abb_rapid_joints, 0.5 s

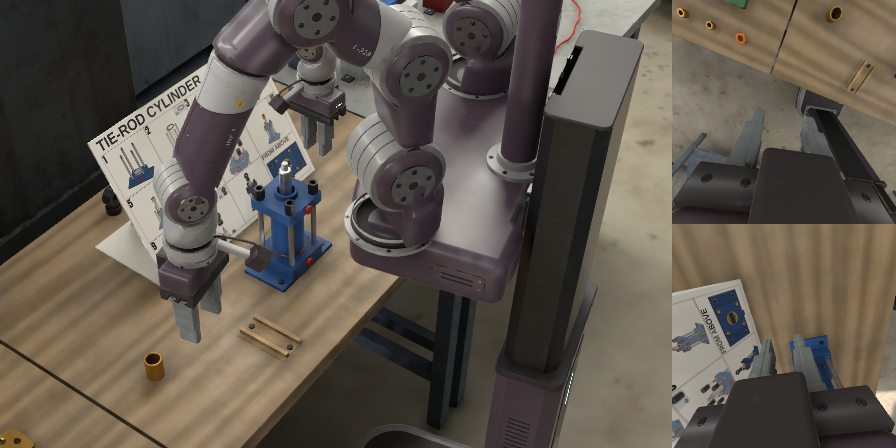R joints 2 30 43 105 1 3 100, 348 -201 151, -1 0 -100, -98 22 1, 25. L joints 46 -1 39 115 1 27 -46, 255 382 304, 1 0 -100, 0 -100 0, 46. Torso joints 887. Base. Camera -279 1161 1321, 29 -68 -67, -92 -40 0
T_ROB_R: MoveAbsJ [2.1,29.6,42.9,104.5,0.9,3.3,99.8], vmax, fine, tool0;
T_ROB_R: g_MoveTo 25.1;
T_ROB_L: MoveAbsJ [45.5,-1.1,39.4,115.0,0.7,26.5,-46.2], vmax, fine, tool0;
T_ROB_L: g_MoveTo 46.0;
Set_torso [887.3];
Set_base [0.0,0.0,0.0];

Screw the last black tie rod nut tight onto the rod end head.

T_ROB_R: MoveAbsJ [1.4,29.1,43.0,105.2,-0.8,2.9,102.0], vmax, fine, tool0;
T_ROB_L: MoveAbsJ [46.4,-1.0,39.4,114.8,1.1,26.5,-47.5], vmax, fine, tool0;
Set_base [39.7,-63.0,6.6];
